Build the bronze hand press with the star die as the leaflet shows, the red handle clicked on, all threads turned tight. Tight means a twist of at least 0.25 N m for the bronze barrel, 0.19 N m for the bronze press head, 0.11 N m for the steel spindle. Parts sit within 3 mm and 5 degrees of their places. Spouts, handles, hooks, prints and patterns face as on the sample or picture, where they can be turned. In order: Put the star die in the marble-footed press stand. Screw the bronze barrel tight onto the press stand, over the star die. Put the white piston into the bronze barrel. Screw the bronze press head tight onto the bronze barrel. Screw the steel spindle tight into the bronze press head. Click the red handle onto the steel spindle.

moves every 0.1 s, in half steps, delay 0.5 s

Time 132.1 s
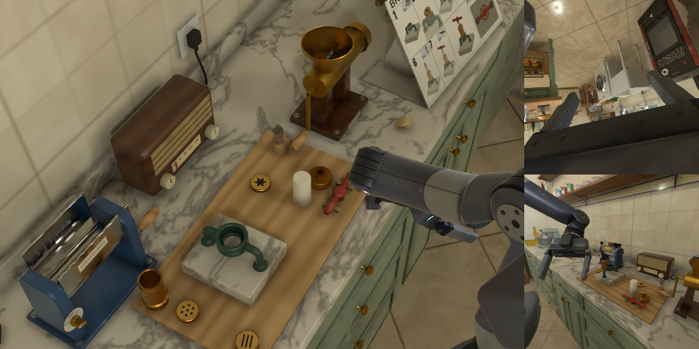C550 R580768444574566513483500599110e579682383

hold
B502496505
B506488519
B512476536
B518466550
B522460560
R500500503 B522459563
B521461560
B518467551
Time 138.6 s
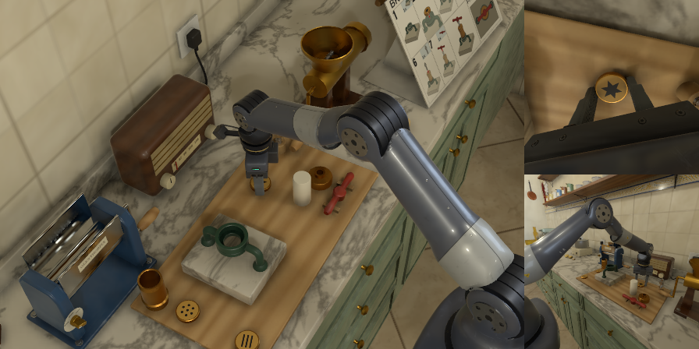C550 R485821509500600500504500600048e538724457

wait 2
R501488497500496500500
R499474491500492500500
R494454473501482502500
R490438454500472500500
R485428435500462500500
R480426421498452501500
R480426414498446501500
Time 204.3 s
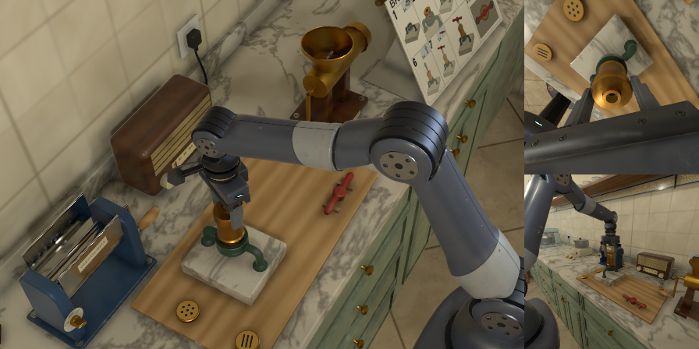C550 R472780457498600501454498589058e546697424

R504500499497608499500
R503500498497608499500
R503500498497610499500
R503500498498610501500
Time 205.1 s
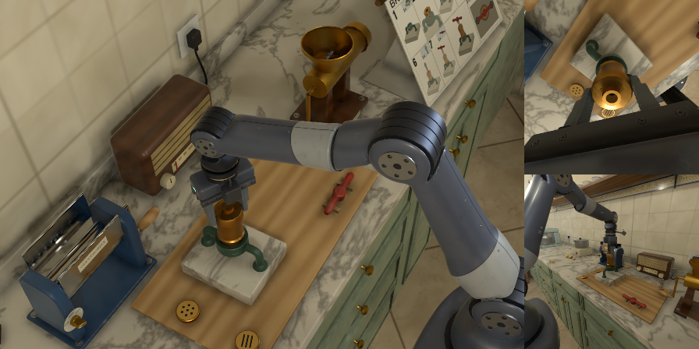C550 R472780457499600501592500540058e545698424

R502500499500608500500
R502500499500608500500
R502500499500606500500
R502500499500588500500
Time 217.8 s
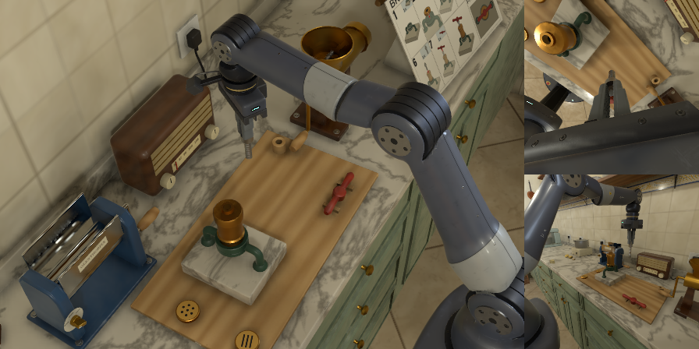C550 R481756485499600501448499585009e549700437

R491510462498484501500
R496514481498490501500
R501508494500496500500
hold
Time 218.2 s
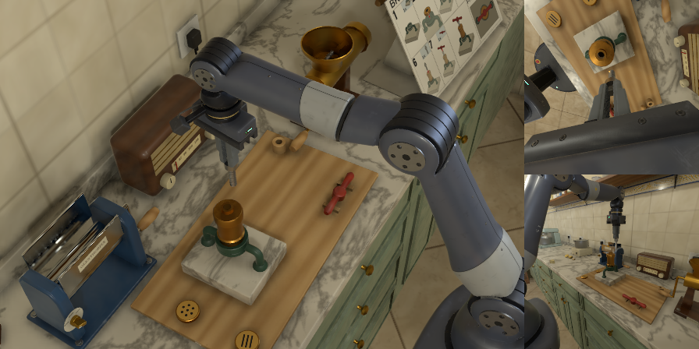C550 R474751463499600501420499560009e549696426

hold
hold
hold
R504498502
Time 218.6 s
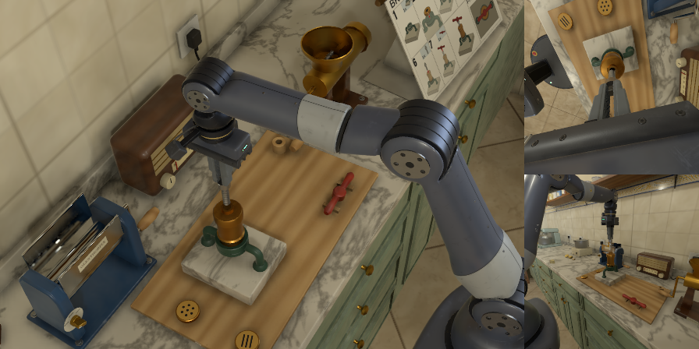C550 R472753456499600500413499550009e549695422

R505498504
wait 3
R500502500
R498506501
R498508501
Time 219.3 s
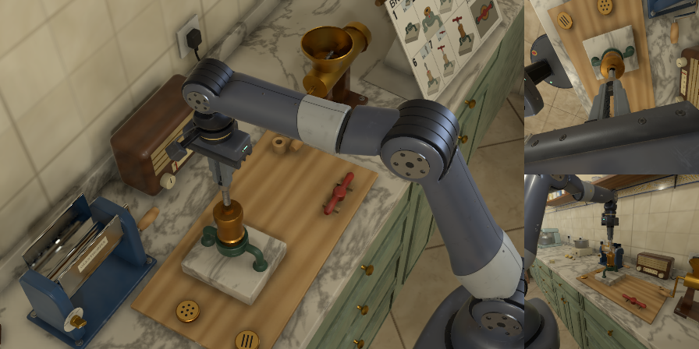C550 R472754456499600501413499550009e549695422

R503506501
R503504501
R503502501
hold
hold
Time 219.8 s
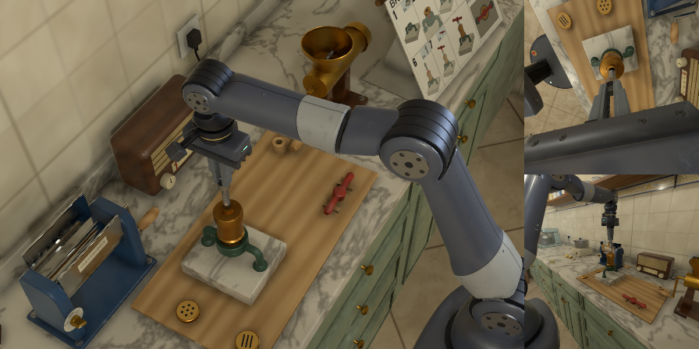C550 R472755456499600501413499550009e549695423

hold
hold
R503500501
hold
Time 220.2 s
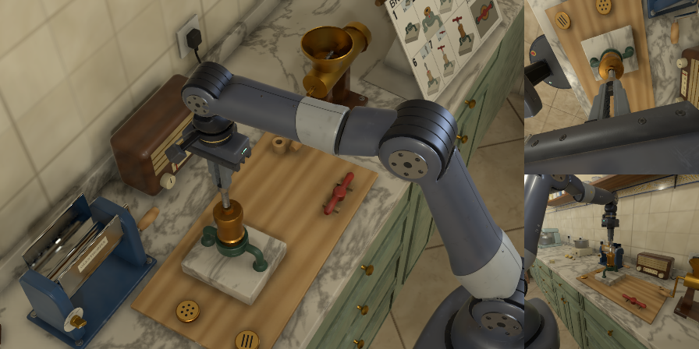C550 R472756457499600501413499550009e549695423

hold
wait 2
R501498502
R503500501
hold
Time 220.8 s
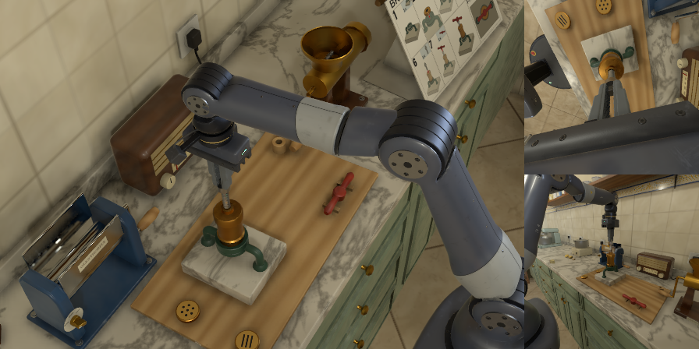C550 R472756456499600501413499550009e549695423

hold
R503500501500524500500
R503500501500552500500
R503502501500576500500
R503502501500594500500
R503500501500600500500
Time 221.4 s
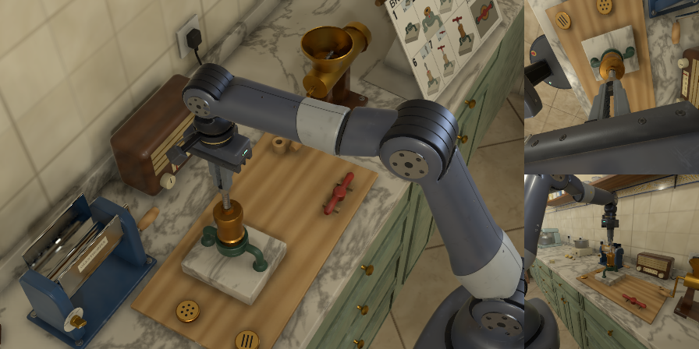C550 R472756456499600501413499550009e549695422

R504500499500602500500
R504500499499602498500
R504500499499604498500
R506500498499604498500
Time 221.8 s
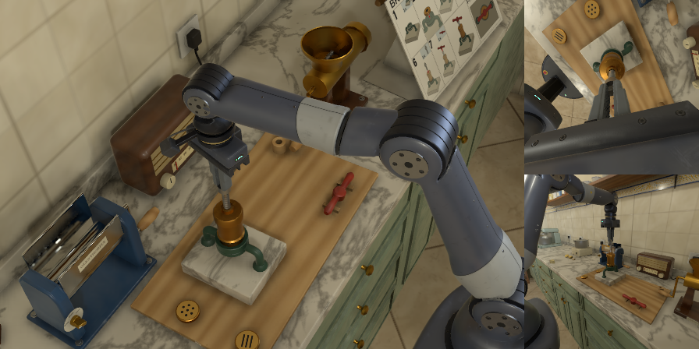C550 R472756456499600501436499577009e549695422

R505500497499604498500
R505500497499604498500
R505500497499604498500
R504500495499602498500
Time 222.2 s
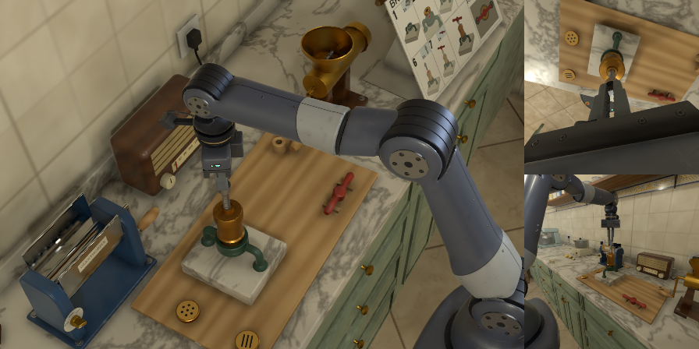C550 R472757457499600501507499600009e549695423

R504500495497602499500
R502500496498602501500
R502500496498604501500
R501500494497602499500
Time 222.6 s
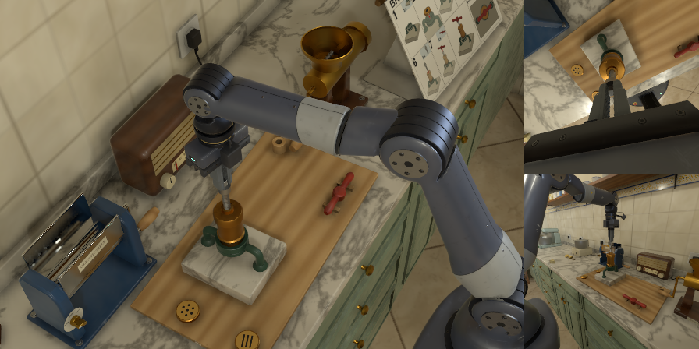C550 R472757457499600501576500565009e549695423

R499500496498604501500
R499500496498604501500
R499500496500602500500
R498500497500602500500
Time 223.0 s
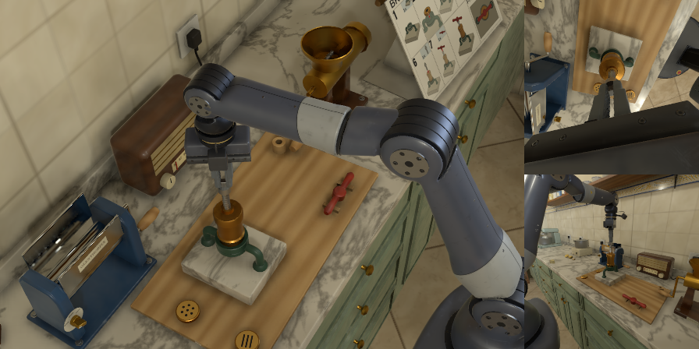C550 R472757457499600501600501492009e549695423

R498500497500600500500
R499500498500584500500
R497500499500562500500
R497500499500534500500
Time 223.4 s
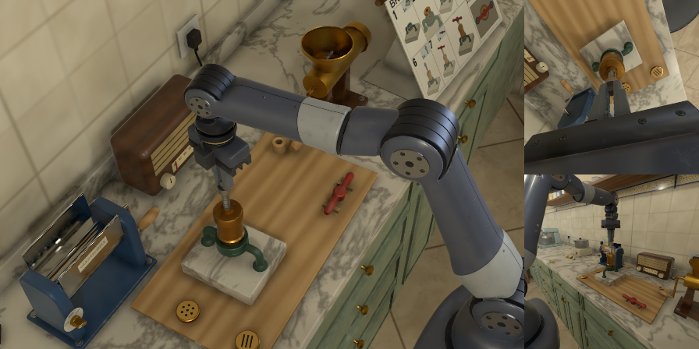C550 R473757457499600501565501424009e549695423

hold
hold
R500498500500500500500
hold
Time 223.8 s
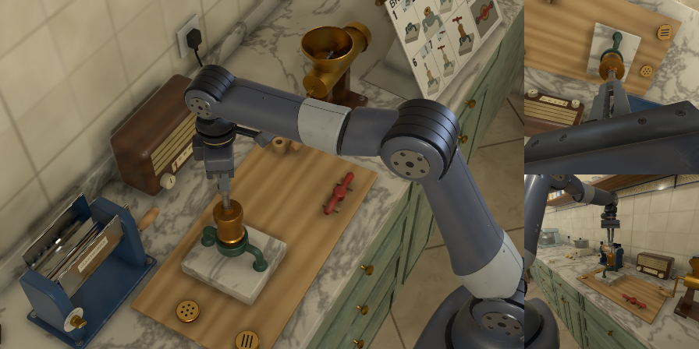C550 R473757457500600501498501400009e549695422

hold
hold
R503498501500500500500
hold
hold
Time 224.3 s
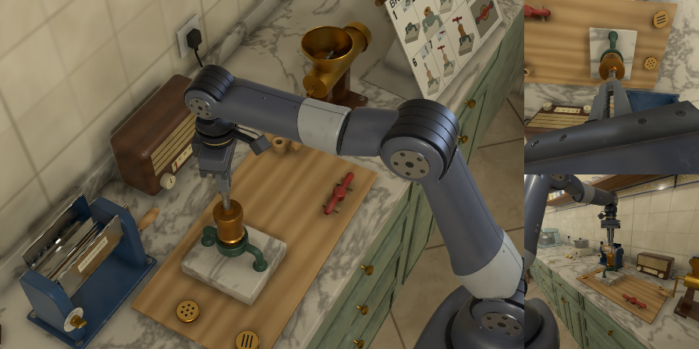C550 R473757457500600501483501402009e549695422

hold
R502498499500500500511
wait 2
R503500501
hold
R501500502500484500500
R498498501498460501500
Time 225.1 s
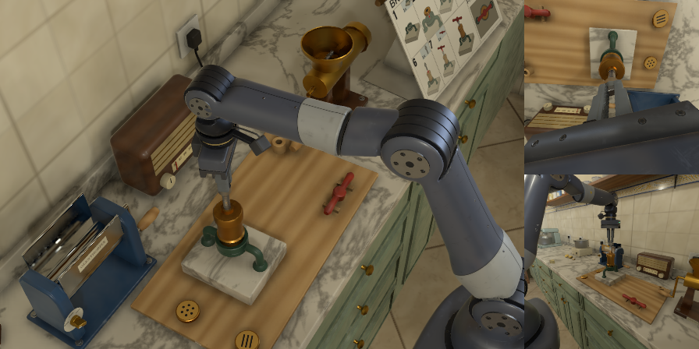C550 R473757457500600501482501402016e549695422

R498498501498434501500
R500498500501412502500
R503500501501402502500
R504498499500398500500
R503498501500398500500
